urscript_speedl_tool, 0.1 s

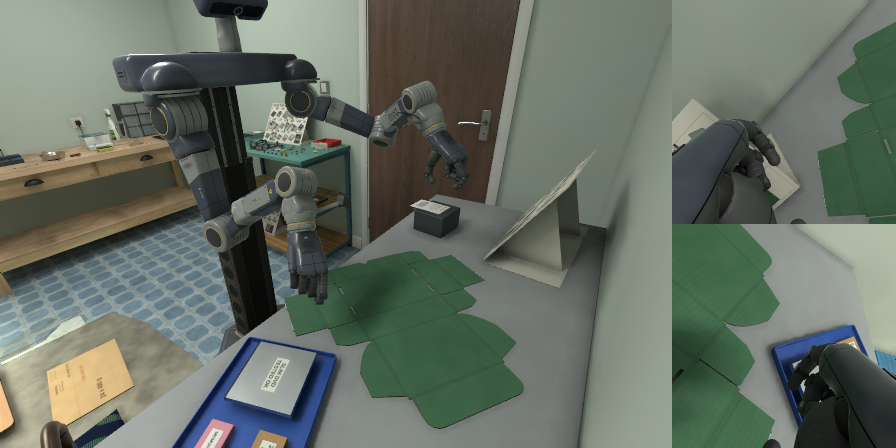R -73 432 546, -15 99 8, 33 13 -94, 33, tips 16 14 112, 16 79 112, 6 44 74, -10 40 67, -22 39 60. L 270 289 782, 0 100 6, -63 -5 77, 35, tips 16 -11 115, 16 -80 111, 6 -44 74, -10 -40 66, -22 -39 60. Base. Camera 1305, -2 44 90, 100 5 0

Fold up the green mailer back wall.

speedl(in_tool([0.011, 0.040, 0.137, 0.00, 0.00, 0.00]), a=5) # right
rq_move(168) # right
set_thumb([-0.005, -0.011, -0.027]) # right
set_index([-0.001, 0.001, -0.040]) # right
set_middle([0.000, -0.010, 0.001]) # right
set_ring([0.000, 0.000, 0.000]) # right
set_little([0.000, 0.000, 0.000]) # right
speedl(in_tool([0.031, -0.145, 0.160, -0.09, -0.12, 0.43]), a=5) # left
rq_move(187) # left
set_thumb([-0.003, 0.010, -0.020]) # left
set_index([0.002, 0.014, -0.044]) # left
set_middle([0.000, 0.000, 0.000]) # left
set_ring([0.000, 0.000, 0.000]) # left
set_little([0.000, 0.000, 0.000]) # left
set_base([0.000, 0.000, 0.00])
